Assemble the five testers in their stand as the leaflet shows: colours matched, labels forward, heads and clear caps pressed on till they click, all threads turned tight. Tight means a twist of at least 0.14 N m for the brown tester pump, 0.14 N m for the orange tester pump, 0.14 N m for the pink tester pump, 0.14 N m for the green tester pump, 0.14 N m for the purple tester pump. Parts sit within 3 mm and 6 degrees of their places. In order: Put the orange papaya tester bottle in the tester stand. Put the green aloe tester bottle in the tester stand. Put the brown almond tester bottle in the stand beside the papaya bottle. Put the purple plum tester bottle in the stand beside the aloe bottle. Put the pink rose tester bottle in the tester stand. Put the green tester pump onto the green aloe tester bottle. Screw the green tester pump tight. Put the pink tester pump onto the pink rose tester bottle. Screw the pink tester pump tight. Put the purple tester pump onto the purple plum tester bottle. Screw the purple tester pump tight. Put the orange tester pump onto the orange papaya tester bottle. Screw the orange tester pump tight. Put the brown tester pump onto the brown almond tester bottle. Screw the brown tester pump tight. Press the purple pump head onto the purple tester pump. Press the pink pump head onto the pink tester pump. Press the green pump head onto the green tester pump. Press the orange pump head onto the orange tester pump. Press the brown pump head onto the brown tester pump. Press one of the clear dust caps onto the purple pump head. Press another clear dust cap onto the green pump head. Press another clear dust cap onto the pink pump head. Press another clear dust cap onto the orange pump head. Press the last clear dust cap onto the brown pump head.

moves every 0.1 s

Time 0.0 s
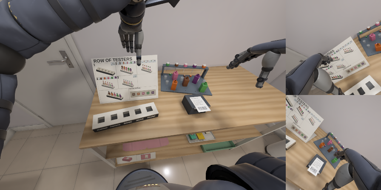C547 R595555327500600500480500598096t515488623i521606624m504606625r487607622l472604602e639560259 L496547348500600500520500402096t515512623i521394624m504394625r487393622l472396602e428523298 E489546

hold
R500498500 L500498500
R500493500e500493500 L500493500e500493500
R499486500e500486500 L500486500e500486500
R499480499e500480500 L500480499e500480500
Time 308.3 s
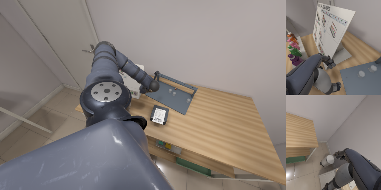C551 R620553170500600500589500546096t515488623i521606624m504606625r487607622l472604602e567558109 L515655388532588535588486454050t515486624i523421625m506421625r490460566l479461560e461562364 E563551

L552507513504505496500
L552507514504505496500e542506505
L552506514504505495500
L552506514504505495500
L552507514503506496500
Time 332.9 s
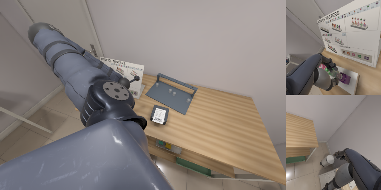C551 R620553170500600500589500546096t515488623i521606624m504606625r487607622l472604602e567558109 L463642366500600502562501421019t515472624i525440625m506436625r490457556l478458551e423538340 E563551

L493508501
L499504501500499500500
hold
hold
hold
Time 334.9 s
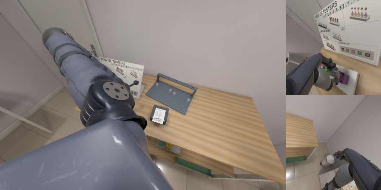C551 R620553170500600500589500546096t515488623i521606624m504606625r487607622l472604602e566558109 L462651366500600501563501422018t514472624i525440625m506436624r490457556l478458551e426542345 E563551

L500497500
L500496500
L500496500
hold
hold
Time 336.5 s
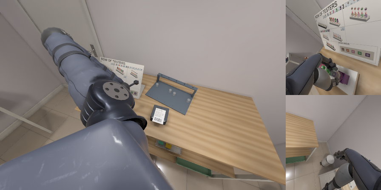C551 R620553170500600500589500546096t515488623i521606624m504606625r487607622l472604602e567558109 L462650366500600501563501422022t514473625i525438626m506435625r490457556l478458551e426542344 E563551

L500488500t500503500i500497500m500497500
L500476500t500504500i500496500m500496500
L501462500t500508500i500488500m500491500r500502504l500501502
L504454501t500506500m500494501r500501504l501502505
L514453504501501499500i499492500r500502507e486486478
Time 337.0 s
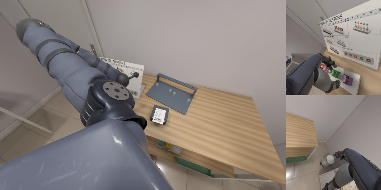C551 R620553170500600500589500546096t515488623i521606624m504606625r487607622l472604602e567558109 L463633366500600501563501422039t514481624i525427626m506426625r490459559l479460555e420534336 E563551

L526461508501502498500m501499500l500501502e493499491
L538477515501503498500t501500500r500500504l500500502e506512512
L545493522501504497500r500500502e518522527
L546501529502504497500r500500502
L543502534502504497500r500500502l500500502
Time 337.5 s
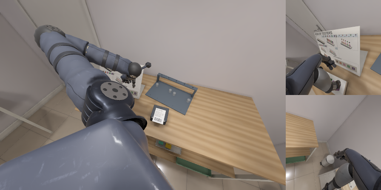C551 R620553170500600500589500546096t515488623i521606624m504606625r487607622l472604602e567558109 L484625377505600504558501418041t515481624i524425626m507426625r490460565l478460557e424540341 E563551

L540502536502504497500r500500502
L538501536502503497500
L537500537503503496500l501500501
L537500538503504496500
L537501539502504497500
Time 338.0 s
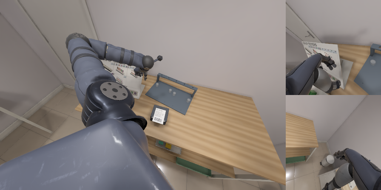C551 R620553170500600500589500546096t515488623i521606624m504606625r487607622l472604602e567558109 L503626395510599507553500415040t515481624i524425626m507426625r490459566l479461559e437550354 E563551

L536501539502504497500
L536502539502504496500
L536503538503504496500
L535511536503504497500
L533521533502503498500
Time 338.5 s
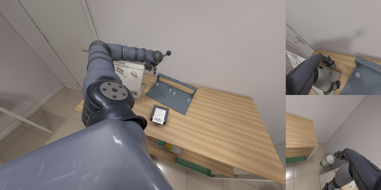C551 R620553170500600500589500546096t515488623i521606624m504606625r487607622l472604602e567558109 L524629417517598508546500411040t515481624i524425626m507426625r490459566l479461559e453560362 E563551

L527534526501502498500e534518509
L521543519
L515548512502501499500
L511552507
L509553505
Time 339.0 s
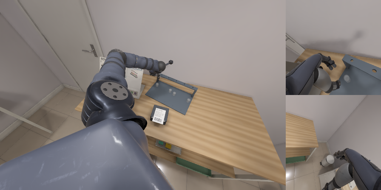C551 R620553170500600500589500546096t515488623i521606624m504606625r487607622l472604602e567558109 L534653426518598509544500410040t515481624i524425626m507426625r490459566l479461559e469571364 E563551

L508551504
L506541503
L504529502
L502515501
L500505500
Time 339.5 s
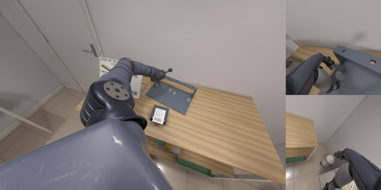C551 R620553170500600500589500546096t515488623i521606624m504606625r487607622l472604602e567558109 L536669427519598509545500410040t515481624i524425626m507426625r490459566l479461559e480581362 E563551

hold
hold
hold
hold
L502508501
L504515501
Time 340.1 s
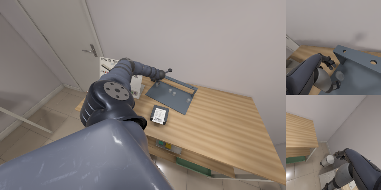C551 R620553170500600500589500546096t515488623i521606624m504606625r487607622l472604602e567558109 L537670427518598510545500410040t515481624i524425626m507426625r490459566l479461559e481581362 E563551

L505518501
L504516502
L502510501
hold
hold
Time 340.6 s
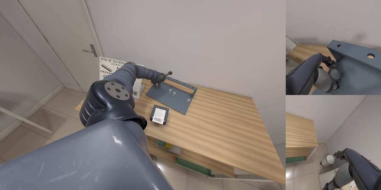C551 R620553170500600500589500546096t515488623i521606624m504606625r487607622l472604602e567558109 L538676427518598509544500410040t515481624i524425626m507426625r490459566l479461559e485586361 E563551

hold
hold
Lt500495500i500506500m500504500
Lm500505500
Lt500495500i500506500
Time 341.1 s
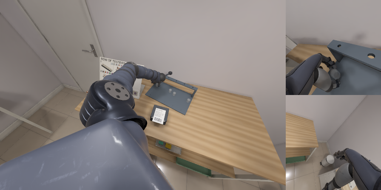C551 R620553170500600500589500546096t515488623i521606624m504606625r487607622l472604602e567558109 L538676427518598509544500410032t515477624i524430626m507430625r490459566l479461559e485586361 E563551

Lt500496500i500507500m500505500
Lt500496500i500506500m500505500
Lt500496500i500507499
Lt500495500i500507499m500505500
Lt499500500i500502500m500505500
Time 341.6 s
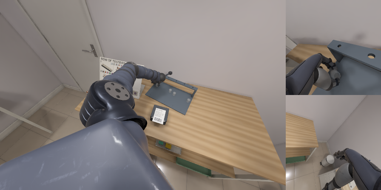C551 R620553170500600500589500546096t515488623i521606624m504606625r487607622l472604602e567558109 L538676428518598509545500410022t515474625i524438626m507436625r490459566l479461559e485586361 E563551

Lt500498500m499500500
Lt501490497i499504498m499502498r500500499l500500499
Lt502481495i498508497m499505497r500500497l500500497
Lt502478493i498510496m500509496
L500498500i498511497r500500497
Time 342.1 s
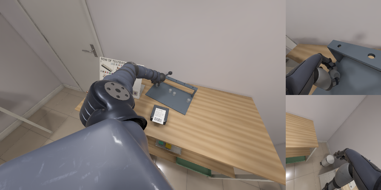C551 R620553170500600500589500546096t515488623i521606624m504606625r487607622l472604602e567558109 L538676427518598509544500410020t515471624i524438625m506436625r490460564l479460557e485586361 E563551

L497489498r500500497l501499498
L494477495l501499498
L490464490i498511496r500500497l501499498
L487455486r500500497l500500498
L485450484
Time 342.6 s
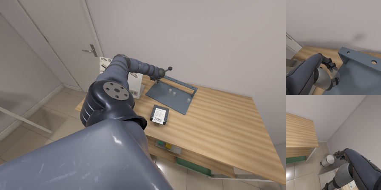C551 R620553170500600500589500546096t515488623i521606624m504606625r487607622l472604602e567558109 L534660423518598510545501410019t515471624i524438625m506436625r490460560l479459554e474576363 E563551

L485450483r500499497l500500498
L481453481499498500500
L477457478499495500500
L470465474499491500500t501481494r499499498l500499499
L464475471500487500500
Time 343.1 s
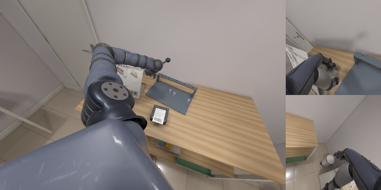C551 R620553170500600500589500546096t515488623i521606624m504606625r487607622l472604602e567558109 L523639413518598511551501414019t515471624i524438625m506436625r490459557l479459552e456562362 E563551

L458487469500484500500
L456496468500481500500
L455501468499480500500
L455502469499480500500
L454503469500481501500
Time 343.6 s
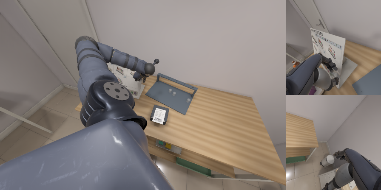C551 R620553170500600500589500546096t515488623i521606624m504606625r487607622l472604602e567558109 L498635395513598518578501438019t515471624i524438625m506436625r490458556l478458551e443554357 E563551

L454504470500482501500
L453504471500484500500e479486486
L452503472500486500500
L452503474499489500500
L451504475499491501500
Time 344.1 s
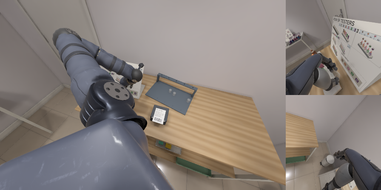C551 R620553170500600500589500546096t515488623i521606624m504606625r487607622l472604602e567558109 L472637380508597521591501459019t515471624i524438625m506436625r490458556l478458551e431544349 E563551

L450503477500493501500
L450503479500496500500e481476476
L450504480e481476474
L452505482
L466510488
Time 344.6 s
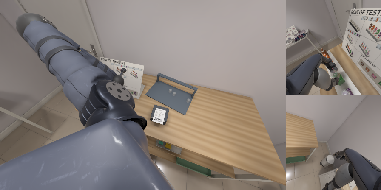C551 R620553170500600500589500546096t515488623i521606624m504606625r487607622l472604602e567558109 L447640369507597522593501464019t515471624i524438625m506436625r490458556l478458551e422532337 E563551

L483515494
L495513498
hold
hold
hold
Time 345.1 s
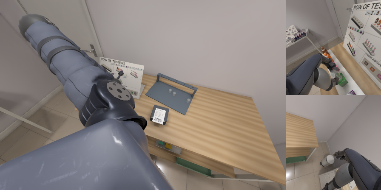C551 R620553170500600500589500546096t515488623i521606624m504606625r487607622l472604602e567558108 L444644368507597521593501464019t515471624i524438625m506436625r490458556l478458551e423532338 E563551

hold
hold
L500502503497500501500
L500504505496500502500
L500509503497500501500
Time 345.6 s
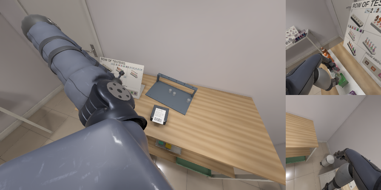C551 R620553170500600500589500546096t515488623i521606624m504606625r487607622l472604602e567558109 L444645369505598518593502464019t515471624i524438625m506436625r490458556l478458551e423533339 E563551

L500513501
L500512500
L500509500
L500507499
L500506500
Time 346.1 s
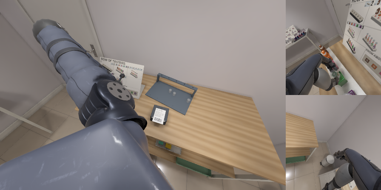C551 R620553170500600500589500546096t515488623i521606624m504606625r487607622l472604602e567558109 L444650369505598517593501464019t515471624i524438625m506436625r490458556l478458551e426536342 E563551

L500507500
L500508500
hold
hold
L500503500
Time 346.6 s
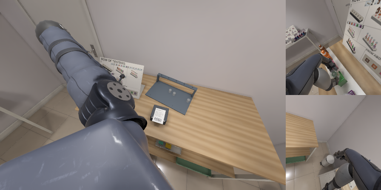C551 R620554170500600500589500546096t515488623i521606624m504606625r487607622l472604602e566558109 L444651370505598518593502464019t515471624i524439625m506436624r490458556l478458551e426537344 E563551

L500499500
L500497500
L500495500
hold
hold
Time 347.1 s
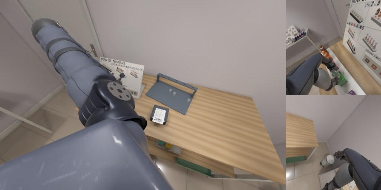C551 R620553170500600500589500546096t515488623i521606624m504606625r487607622l472604602e567558109 L444650369505598517593501464019t515471624i524439625m506436625r490458556l478458551e426536342 E563551

hold
hold
L500500501
hold
Lt503481495r500499499
hold
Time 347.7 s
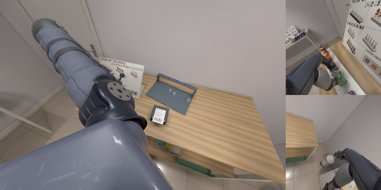C551 R620553170500600500589500546096t515488623i521606624m504606625r487607622l472604602e567558109 L444650369505598517593501464019t515471624i524439625m506436625r490458556l478458551e426536342 E563551

L500501499
L500504500
L500505500
hold
hold
Lt501484495i499508497m500507497
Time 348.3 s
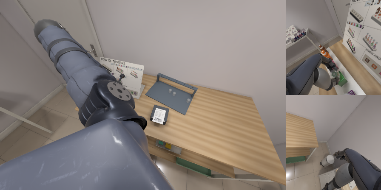C551 R620553170500600500589500546096t515488623i521606624m504606625r487607622l472604602e567558109 L444651369505598517593501464019t515472625i524438625m506436625r490457556l478458551e426536343 E563551

L500500500t500494498i500503499m500503499
Lt500501500i500499500m500499500
L500497500t500502500i499498500m500498500e496500496
L500488500t500503500i499497500m500497500
L503478500t500504500i500496500m500496500
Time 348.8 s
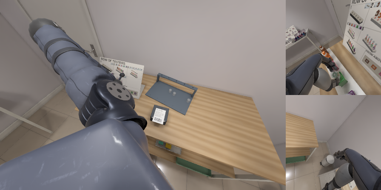C551 R620553170500600500589500546096t515488623i521606624m504606625r487607622l472604602e567558108 L444649369505598517593501464025t515474624i523436625m506434625r490457556l478458551e425535341 E563551

L516473500500503500500t500508500i500490500m500491500r500502503l500501503
L532476502499507501500t500506500m500493500r500502506
L545489503498510501500r500501504l501503504
L552502504498512501500t500501500r500501507l501501504
L555509504499513500500l500500503
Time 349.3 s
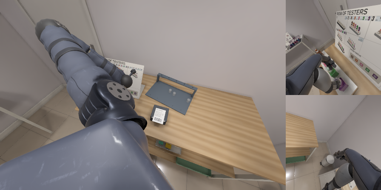C551 R620553170500600500589500546096t515488623i521606624m504606625r487607622l472604602e567558109 L464641371506599514586502450040t515481624i523426625m506426625r490460563l479461556e427536343 E563551

L554510504499513500500l500500503
L554509503499512501500r500500502
L554509503499512501500
L554509503498512501500l500500501
L554509503498513501500
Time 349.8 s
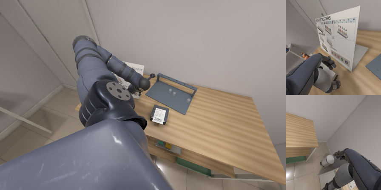C551 R620553170500600500589500546096t515488623i521606624m504606625r487607622l472604602e567558109 L493646372507599509573501431040t515481624i523426625m506426625r490460566l478461559e441553356 E563551

L554509503499513501500
L554509504499512500500
L554508503499512500500e537524511
L554508503499512501500
L554508503500513501500
